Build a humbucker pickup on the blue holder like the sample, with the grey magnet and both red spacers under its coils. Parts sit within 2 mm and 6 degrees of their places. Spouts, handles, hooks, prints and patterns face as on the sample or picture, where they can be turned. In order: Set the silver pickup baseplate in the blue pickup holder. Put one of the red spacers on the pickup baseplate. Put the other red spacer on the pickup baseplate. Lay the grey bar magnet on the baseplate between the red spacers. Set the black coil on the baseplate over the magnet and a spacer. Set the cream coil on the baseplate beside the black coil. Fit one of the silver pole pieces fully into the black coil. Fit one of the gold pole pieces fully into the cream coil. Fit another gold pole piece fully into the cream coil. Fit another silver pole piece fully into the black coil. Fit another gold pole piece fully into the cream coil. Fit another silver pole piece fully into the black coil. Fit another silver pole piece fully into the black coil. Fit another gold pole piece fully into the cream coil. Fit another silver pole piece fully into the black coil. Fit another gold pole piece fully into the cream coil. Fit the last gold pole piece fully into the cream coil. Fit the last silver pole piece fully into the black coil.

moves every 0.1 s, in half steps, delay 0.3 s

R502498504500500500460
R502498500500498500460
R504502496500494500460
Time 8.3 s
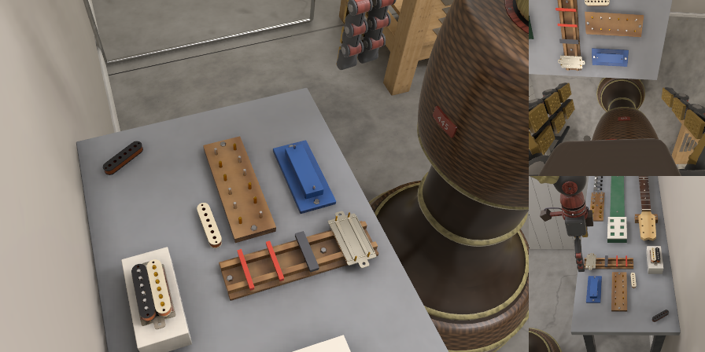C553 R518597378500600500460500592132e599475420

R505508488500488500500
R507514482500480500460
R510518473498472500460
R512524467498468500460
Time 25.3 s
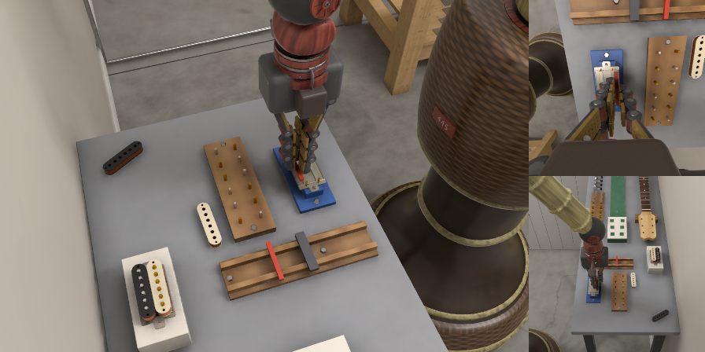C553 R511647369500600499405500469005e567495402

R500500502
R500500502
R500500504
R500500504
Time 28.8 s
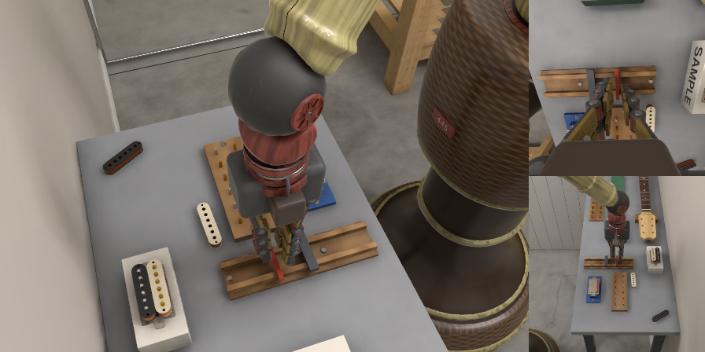C553 R503647333500600500405501469013e562505382

R500502502
R500506502
R500512502
R500512502
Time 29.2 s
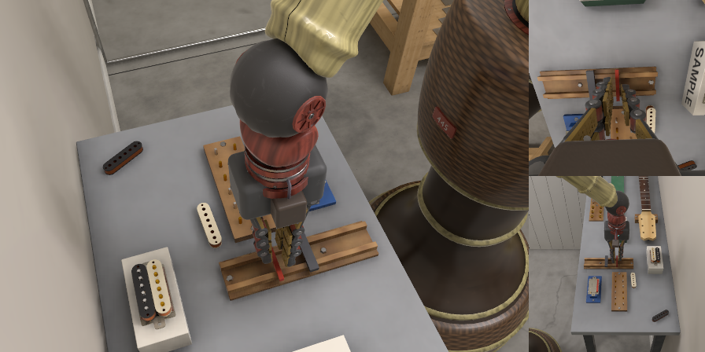C553 R503648333500600500405500469013e561506382

R502510502
R502504502
hold
hold
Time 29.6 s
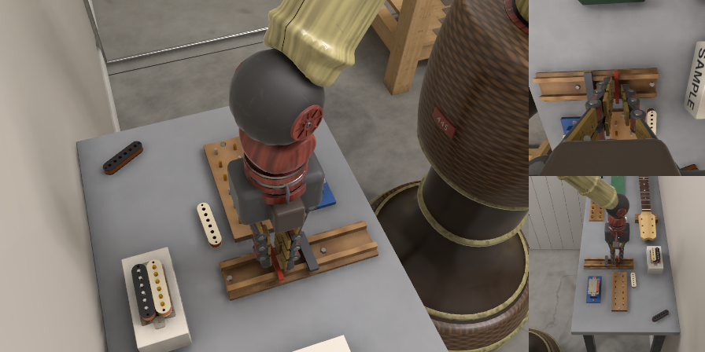C553 R503651333500600500405500469013e560507381

hold
R500498504500500500487
hold
hold
R502496502
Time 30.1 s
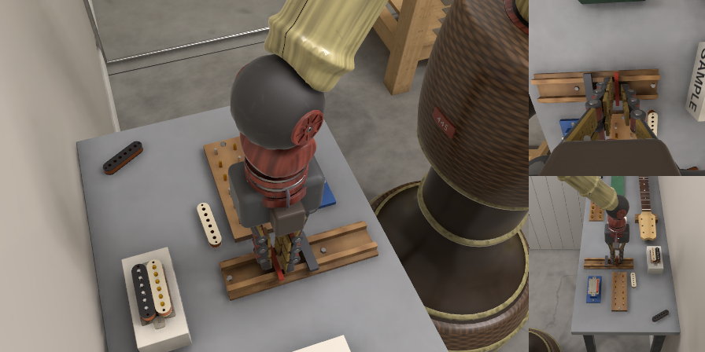C553 R503652333500600500405500469013e560508381

hold
hold
hold
hold
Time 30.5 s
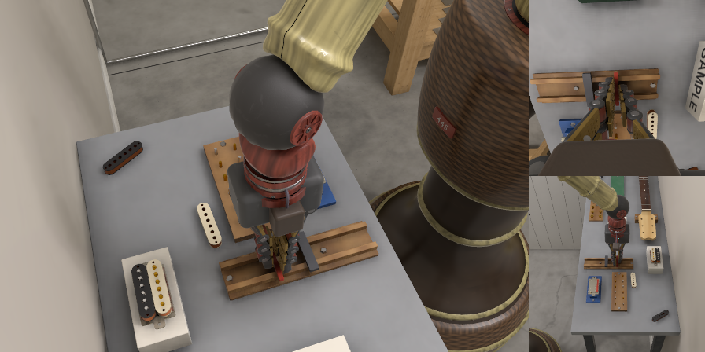C553 R503652333500600500405500469006e560508381

hold
hold
R502486502
R502474506
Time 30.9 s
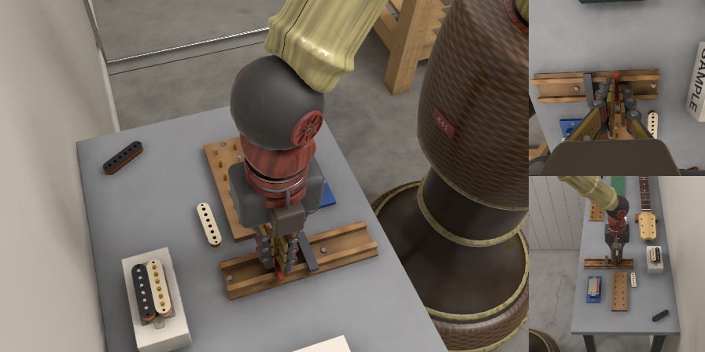C553 R503652333500600500405500469005e560508381

R507458518
R514452535
R524456563
R534470586500500500500
R539484600
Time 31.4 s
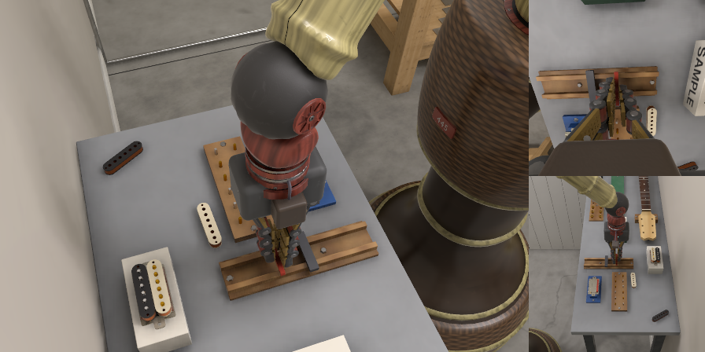C553 R504648334500600500405500469005e562505383

R541494602
R538500596
R534506586
R527512568
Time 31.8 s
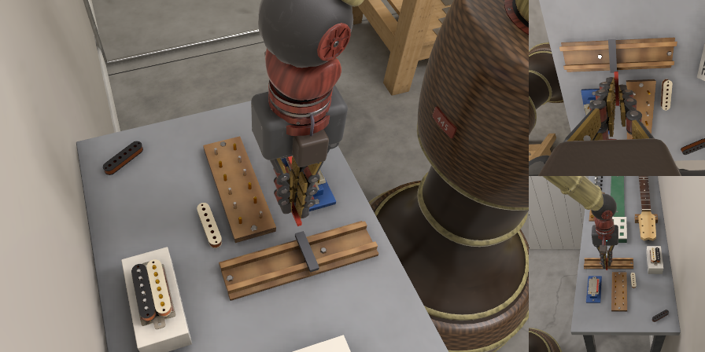C553 R510641350500600499405499469005e569496394

R521518553
R512518531
R505514514
R502508506
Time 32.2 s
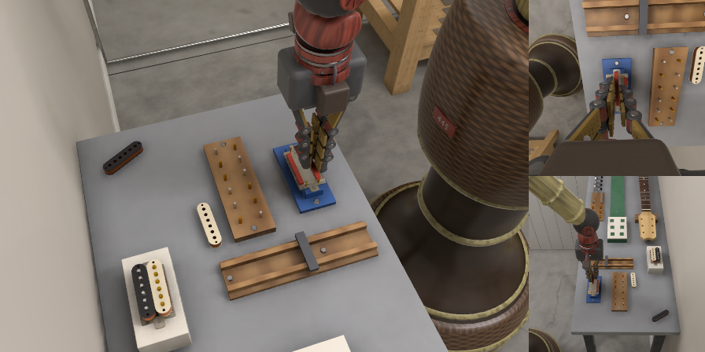C553 R517643368500600499405500469005e573492402

hold
hold
hold
R500498502498500500500
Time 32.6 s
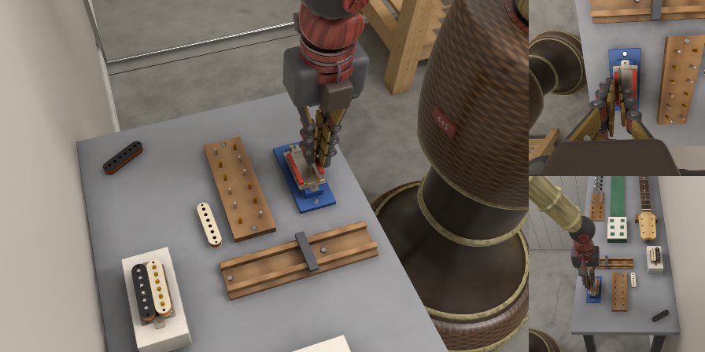C553 R518647372500600500405500469005e572493403

R500502502496500500500
R500506502496500498500
R500506502
R500504502498500500500
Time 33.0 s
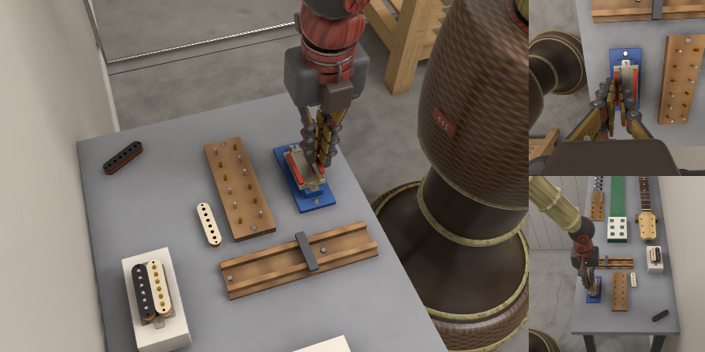C553 R518647372500600500405500469005e572492403

R502504502
hold
R502500504
hold
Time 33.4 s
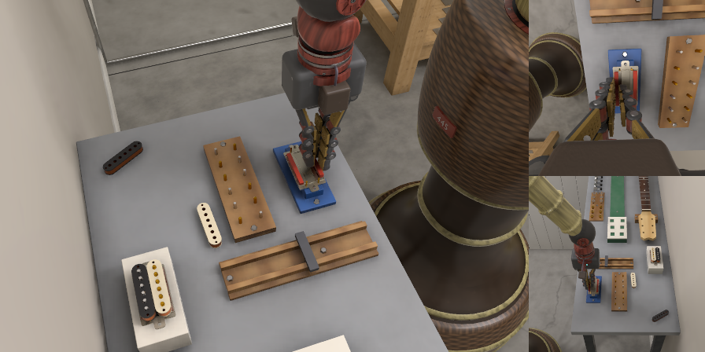C553 R518648372501600498405500469005e570493403

R502500504
R502500502502500500500
R502500502504500502500
R500500502
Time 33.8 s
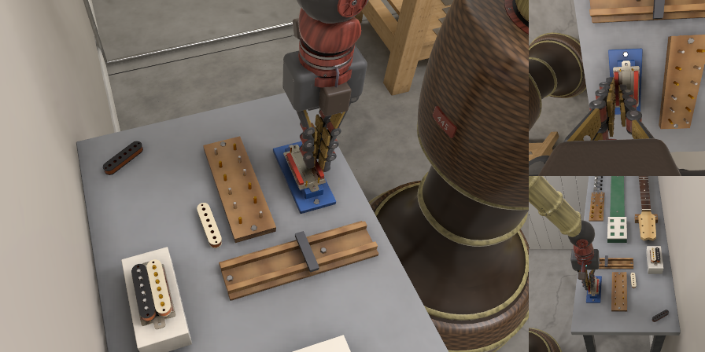C553 R518649372500600498405500469005e570494403

hold
hold
hold
R502498502
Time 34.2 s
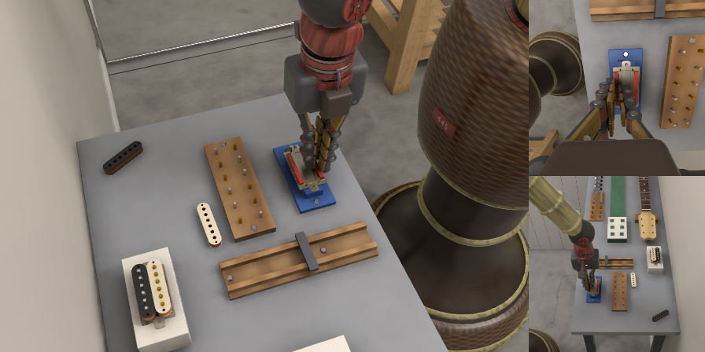C553 R518650372500600500405500469005e570494402

hold
R504498502
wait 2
R502498504
hold
